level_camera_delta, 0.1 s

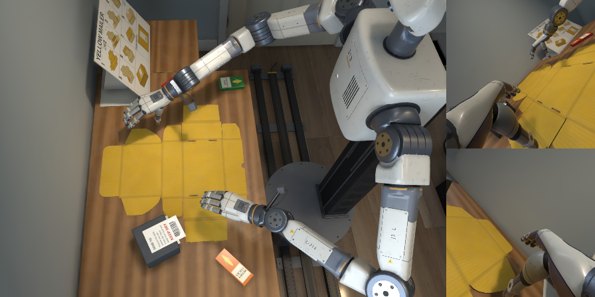R -225 1170 725, -40 89 -23, -77 -46 -44, 96, tips 15 -12 123, 21 106 124, 4 107 126, -12 107 122, -28 105 102. L 51 1163 422, -42 88 20, 80 47 -37, 96, tips 15 12 123, 21 -106 124, 4 -106 125, -13 -107 122, -28 -104 102. Camera 1256, 4 88 47, 100 -5 0

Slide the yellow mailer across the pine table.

R499527498499499500500t500500501i500500500m500499500r500500500l500500500 L500534500500500500500
